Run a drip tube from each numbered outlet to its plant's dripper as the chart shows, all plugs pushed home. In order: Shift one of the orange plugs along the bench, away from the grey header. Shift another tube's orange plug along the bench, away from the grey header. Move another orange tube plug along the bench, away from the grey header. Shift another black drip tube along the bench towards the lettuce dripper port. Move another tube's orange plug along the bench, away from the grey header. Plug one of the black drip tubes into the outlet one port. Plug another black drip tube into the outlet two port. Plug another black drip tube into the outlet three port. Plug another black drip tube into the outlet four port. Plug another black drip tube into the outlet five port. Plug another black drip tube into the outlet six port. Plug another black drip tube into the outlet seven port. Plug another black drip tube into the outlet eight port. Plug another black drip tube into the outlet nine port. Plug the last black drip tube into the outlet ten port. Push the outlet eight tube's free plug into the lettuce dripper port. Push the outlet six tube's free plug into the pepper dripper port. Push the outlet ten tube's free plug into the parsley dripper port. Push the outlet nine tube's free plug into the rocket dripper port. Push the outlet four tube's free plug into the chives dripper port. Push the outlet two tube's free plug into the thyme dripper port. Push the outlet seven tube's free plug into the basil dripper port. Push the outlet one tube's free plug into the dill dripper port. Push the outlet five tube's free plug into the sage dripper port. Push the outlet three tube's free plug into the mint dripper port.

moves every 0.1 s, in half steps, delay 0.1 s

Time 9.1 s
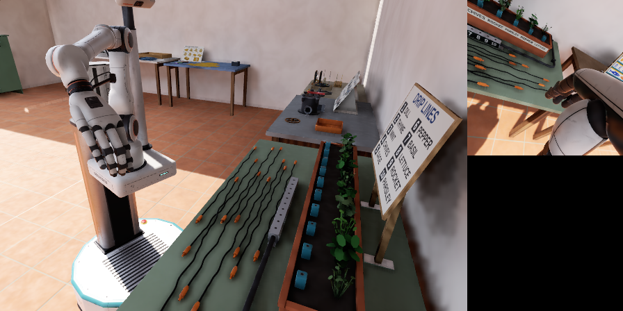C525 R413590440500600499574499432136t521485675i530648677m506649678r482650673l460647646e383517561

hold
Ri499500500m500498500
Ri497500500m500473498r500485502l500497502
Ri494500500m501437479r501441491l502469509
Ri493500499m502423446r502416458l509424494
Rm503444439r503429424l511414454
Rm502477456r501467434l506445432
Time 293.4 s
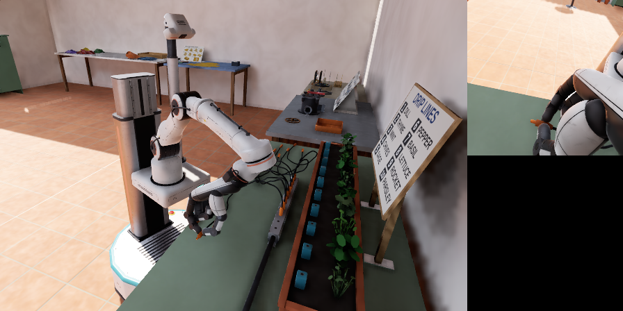C525 R481640416492593465418514556000t525553655i526579657m509564589r485561579l469559572e458569509

R543476517501526464500
R545474520502526462500
R548474522502524460500
R553476521504522460500
R560476525509520459500
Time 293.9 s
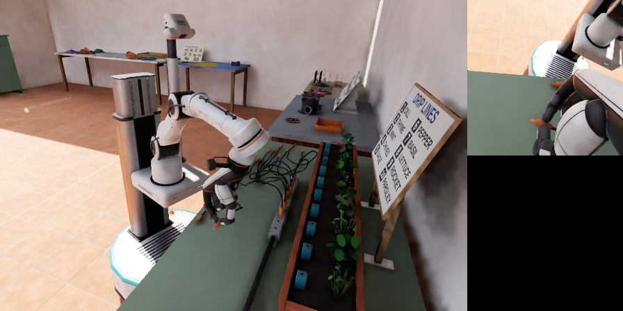C525 R495634421514593467443535574000t525553655i526579657m509564589r485561579l469559572e455568508

R562478525514516460500
R562480525519510459500
R560486525523506460500
R555490522528504463500
R553492519532500464500
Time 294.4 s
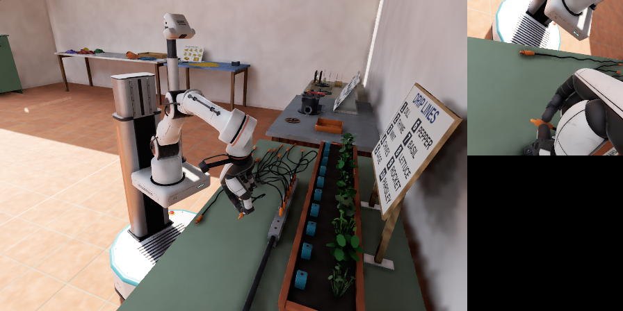C525 R514628428542588476468539586000t525553655i526579657m509564589r485561579l469559572e452568507

R549494518532500464500
R545498518532500466500
R545498518532500466500
R544500515533502468500
R542500515531504468500
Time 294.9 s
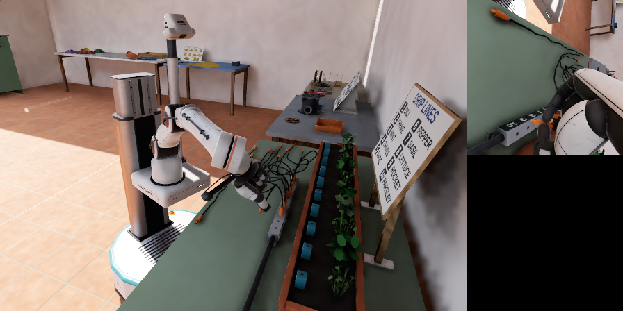C525 R529626435567574501478519596000t525553655i526579657m509564589r485561579l469559572e453578496

R543500517532504466500
R539500516530506465500
R534506513525508470500
R520520510514506480500
R509532506506504489500
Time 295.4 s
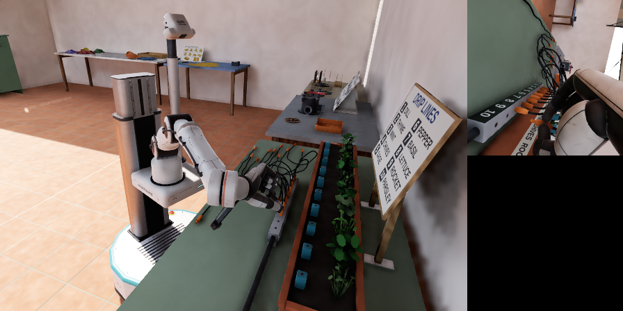C525 R542626439586549515485496599000t525553655i526579657m509564589r485561579l469559572e453585491

R501522504
Rt502511494i502491495
R498498502t502510495i502492496
Rt502506497i501495498r500501499
hold
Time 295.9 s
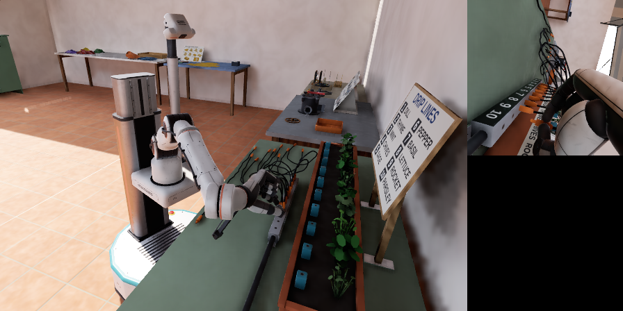C525 R542630440587546515486495599000t525553655i526579657m509564589r485561579l469559572e452585491

hold
Rt501506497
R501498504i501496498
hold
R500498502
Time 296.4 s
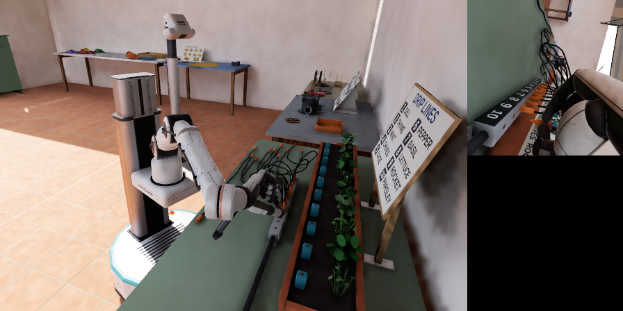C525 R542630440587547515486495599000t526553655i526579657m509564589r486561579l469559572e452585491

hold
hold
hold
hold
hold
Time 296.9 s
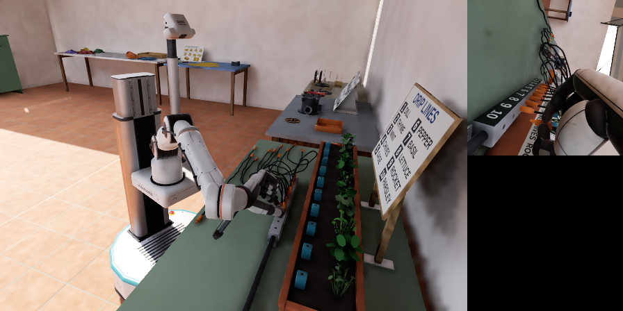C525 R542630440587547515486495599000t526553655i527579657m509564589r486561579l469559572e452585491

hold
hold
hold
hold
hold
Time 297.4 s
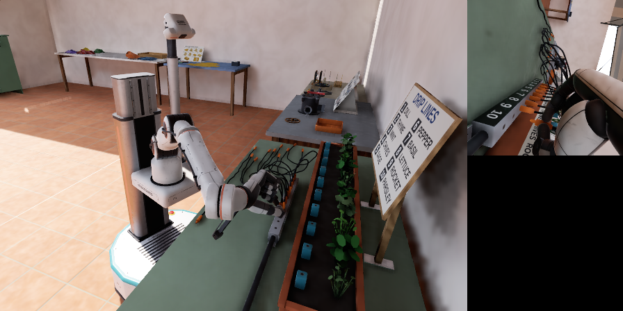C525 R542630440587547515486495599000t526553655i527579657m509564589r486561579l469559572e452585491

hold
hold
hold
hold
hold
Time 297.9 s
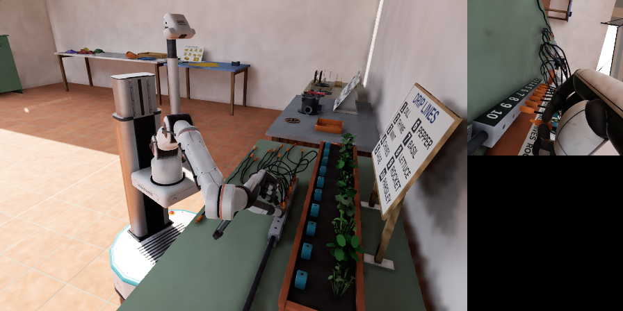C525 R542630440587547515486495599000t526553655i527579657m509564589r486561579l469559572e452585491

hold
hold
hold
R500500502
R500508502500500498500
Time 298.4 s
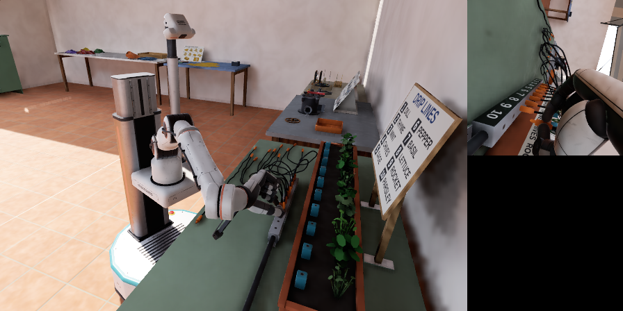C525 R542630440587547515486495599000t526553655i527579657m509564589r486561579l469559572e452585491

R499516504499498496500
R497522504497500493500
R497520504497500493500
R498520502497500495500
R500520502499500496500
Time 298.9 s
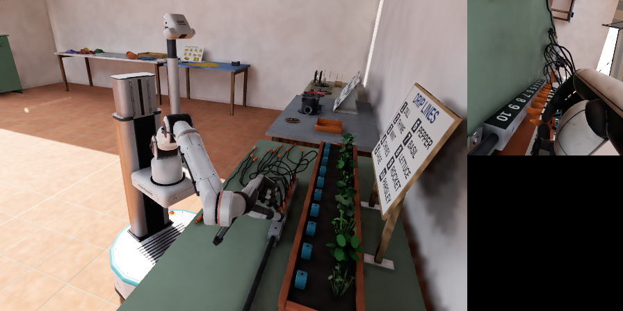C525 R542634440589543515485497599000t526553655i527579657m509564589r486561579l469559572e452585491

hold
Ri500496498
hold
hold
R500500502
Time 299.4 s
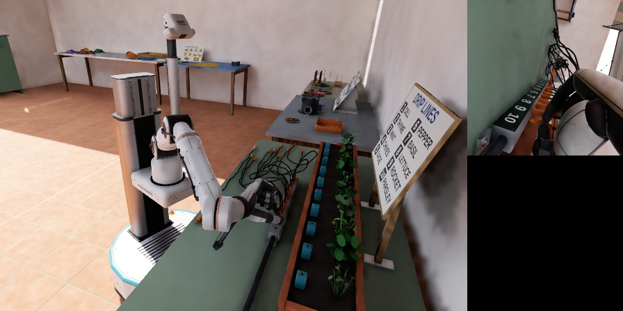C525 R542637440590541515485498599000t526553655i526579657m509564589r486561579l469559572e452585491

hold
hold
hold
hold
hold
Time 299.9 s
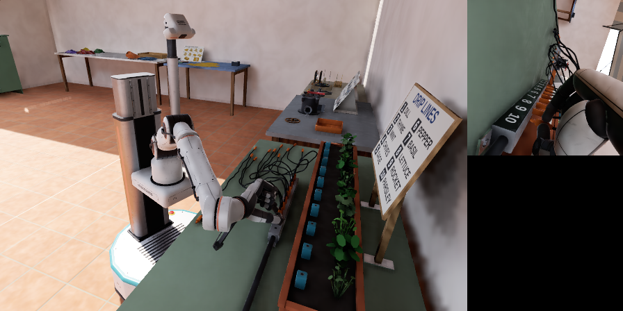C525 R543637440590541515485498599000t526553655i526579657m509564589r486561579l469559572e452585491

hold
hold
hold
hold
R500500502496500499500
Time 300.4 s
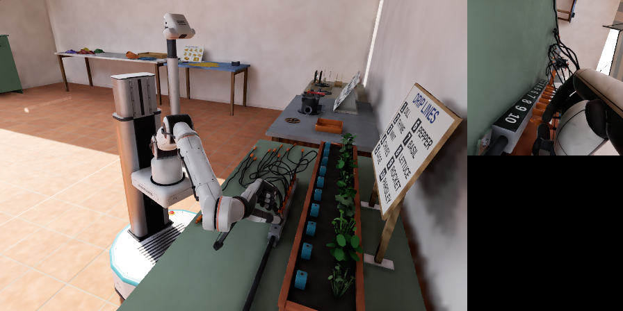C525 R543637440590541515485498599000t526553655i526579657m509564589r486561579l469559572e452585491

R499504504494500499500
R499506504494500499500
R498506502
R498506502
R498506502
